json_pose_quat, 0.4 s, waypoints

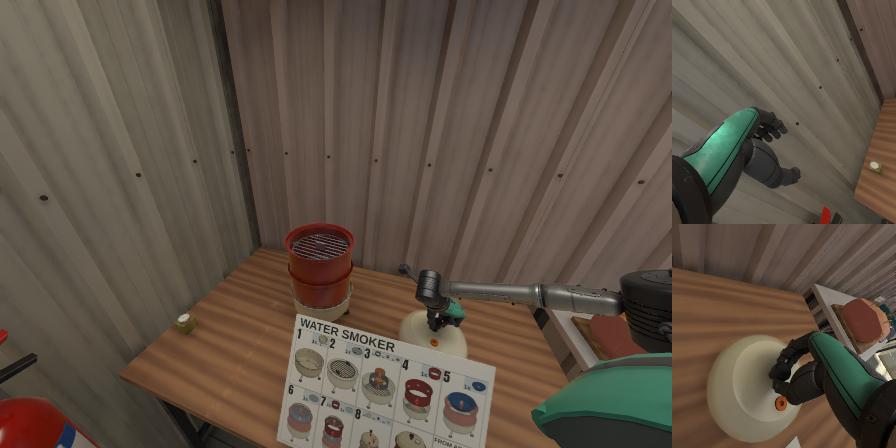R 401 -493 124, 0 1 -100, 5 -100 -1, 22, tips 15 29 124, 23 67 125, 6 65 124, -10 42 56, -22 42 51. L 561 318 613, 37 8 -93, -91 -15 -38, 58, tips 15 -10 124, 21 -83 125, 4 -83 126, -13 -84 122, -27 -86 109. Base. Head -23 26. Camera 103 -36 691, 81 -35 -47, -38 -92 1
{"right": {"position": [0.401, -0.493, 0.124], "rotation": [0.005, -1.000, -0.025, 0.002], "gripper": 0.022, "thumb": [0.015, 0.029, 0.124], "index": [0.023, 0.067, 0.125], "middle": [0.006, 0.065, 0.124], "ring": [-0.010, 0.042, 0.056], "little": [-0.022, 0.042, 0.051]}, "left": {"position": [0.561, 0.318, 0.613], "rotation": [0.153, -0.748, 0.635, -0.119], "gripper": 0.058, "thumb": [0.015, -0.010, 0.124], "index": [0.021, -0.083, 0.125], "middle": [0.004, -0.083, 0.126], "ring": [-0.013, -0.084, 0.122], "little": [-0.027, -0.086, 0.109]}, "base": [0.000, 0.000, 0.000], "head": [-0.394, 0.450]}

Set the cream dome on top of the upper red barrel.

{"right": {"position": [0.400, -0.493, 0.160], "rotation": [0.004, -0.998, -0.062, 0.001], "gripper": 0.007, "thumb": [0.019, 0.067, 0.106], "index": [0.021, 0.046, 0.117], "middle": [0.005, 0.047, 0.116], "little": [-0.021, 0.041, 0.052]}, "left": {"position": [0.560, 0.319, 0.613], "little": [-0.027, -0.085, 0.109]}}
